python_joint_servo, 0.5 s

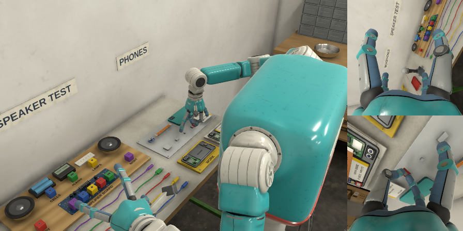R joints 44 49 -51 107 63 -93 73, 419 -246 43, 2 0 -100, 97 -26 2, 7, tips 0 -9 123, 79 0 120, 0 11 123, -80 0 119. L joints -14 33 81 138 -71 93 -129, 231 468 349, 87 -38 -30, -48 -80 -38, 126, tips 0 73 123, 73 0 123, 0 -73 123, -73 0 123. Torso joints 494. Base. Camera -139 823 902, 43 -70 -56, -86 -52 -2
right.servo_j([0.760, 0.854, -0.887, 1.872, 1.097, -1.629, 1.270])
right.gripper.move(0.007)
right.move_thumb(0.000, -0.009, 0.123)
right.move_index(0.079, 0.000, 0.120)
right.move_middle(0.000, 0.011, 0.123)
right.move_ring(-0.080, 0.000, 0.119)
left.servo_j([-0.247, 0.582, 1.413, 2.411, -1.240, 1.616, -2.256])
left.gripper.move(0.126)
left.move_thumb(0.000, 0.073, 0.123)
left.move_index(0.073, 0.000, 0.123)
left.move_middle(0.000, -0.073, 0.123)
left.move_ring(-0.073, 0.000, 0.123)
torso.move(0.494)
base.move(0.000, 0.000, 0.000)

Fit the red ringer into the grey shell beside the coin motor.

right.servo_j([0.861, 0.863, -1.079, 2.030, 1.128, -1.574, 0.479])
right.gripper.move(0.000)
right.move_thumb(0.000, -0.004, 0.120)
right.move_middle(0.000, 0.001, 0.119)
right.move_ring(-0.079, 0.000, 0.120)
left.servo_j([-0.247, 0.584, 1.414, 2.411, -1.239, 1.615, -2.254])
